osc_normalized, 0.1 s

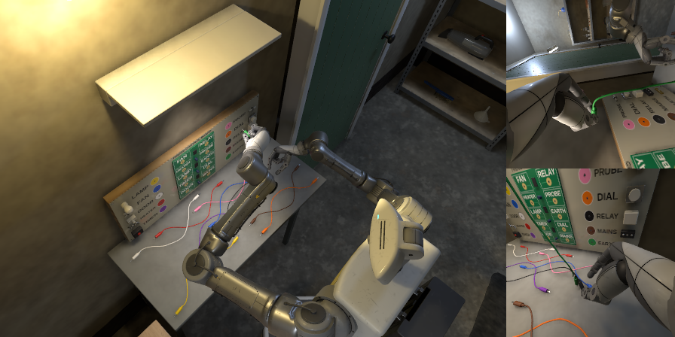R 628 -257 102, -6 64 -77, 100 10 0, 13, tips 15 30 135, 17 71 136, 7 47 80, -11 43 71. L 683 -132 407, 86 -21 -46, 15 97 -17, 0, tips 17 -39 135, 17 -61 135, 7 -48 67, -11 -47 60. Base. Camera 113 529 1492, 35 -43 -83, -72 -69 6

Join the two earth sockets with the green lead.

[0.002, 0.003, -0.001, 0.000, 0.000, 0.000, 0.76, 0.000, 0.000, 0.000, 0.000, 0.000, 0.000, 0.000, 0.000, 0.000, 0.000, 0.000, 0.000, -0.010, 0.016, 0.107, 0.000, -0.005, -0.034, 1.00, 0.000, 0.000, 0.000, 0.000, 0.000, 0.000, 0.000, 0.000, 0.000, 0.000, 0.000, 0.000, 0.000, 0.000, 0.000]
